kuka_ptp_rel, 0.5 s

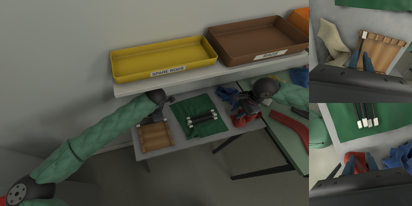R joints 90 61 -86 118 96 -86 -35, 678 -267 57, 0 14 -99, 100 4 0, 35. L joints 90 44 -87 109 90 -93 -22, 739 151 54, 0 0 -100, -100 -4 0, 16. Torso joints 450. Base. Camera 417 211 748, 52 -9 -85, -21 -98 -3

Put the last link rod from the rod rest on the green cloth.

L: PTP_REL {A1 -0.20, A2 1.91, A3 -0.19, A4 0.02, A5 -0.23, A6 0.28, A7 -1.89}
